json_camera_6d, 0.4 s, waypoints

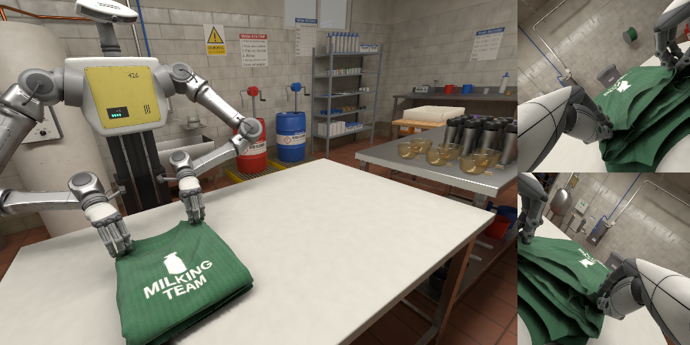R -377 211 644, 35 94 6, 62 -18 -77, 0, tips 18 49 132, 25 62 135, 7 61 134, -11 58 132. L -213 154 759, 24 97 0, -39 10 92, 0, tips 17 -42 136, 25 -54 136, 7 -54 137, -11 -51 131. Base. Camera 1308, -7 -93 -37
{"right": {"position": [-0.377, 0.211, 0.644], "rotation": [0.707, -0.305, 0.638, 0.617, -0.176, -0.767], "gripper": 0.000, "thumb": [0.018, 0.049, 0.132], "index": [0.025, 0.062, 0.135], "middle": [0.007, 0.061, 0.134], "ring": [-0.011, 0.058, 0.132]}, "left": {"position": [-0.213, 0.154, 0.759], "rotation": [-0.889, 0.224, -0.399, -0.387, 0.098, 0.917], "gripper": 0.000, "thumb": [0.017, -0.042, 0.136], "index": [0.025, -0.054, 0.136], "middle": [0.007, -0.054, 0.137], "ring": [-0.011, -0.051, 0.131]}, "base": [0.000, 0.000, 0.000]}

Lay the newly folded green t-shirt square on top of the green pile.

{"right": {"position": [-0.383, 0.210, 0.650], "rotation": [0.707, -0.309, 0.636, 0.590, -0.238, -0.771], "gripper": 0.000, "thumb": [0.018, 0.057, 0.128], "index": [0.024, 0.055, 0.132], "middle": [0.007, 0.059, 0.133], "ring": [-0.011, 0.059, 0.132]}, "left": {"position": [-0.217, 0.152, 0.764], "rotation": [-0.889, 0.224, -0.399, -0.368, 0.166, 0.915], "gripper": 0.000, "thumb": [0.020, -0.065, 0.127], "index": [0.022, -0.042, 0.131], "middle": [0.006, -0.046, 0.133], "ring": [-0.011, -0.051, 0.131]}, "base": [0.000, -0.001, 0.000]}
